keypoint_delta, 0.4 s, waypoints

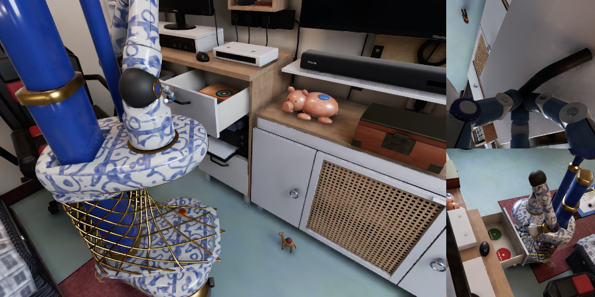R -235 412 907, 75 65 10, 49 -65 58, 0, tips 0 -8 146, 4 9 147, -6 3 147. Camera 1200, -3 60 80, 100 5 0

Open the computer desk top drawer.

R490471499463545464526469537t500462501i534515501m469519500
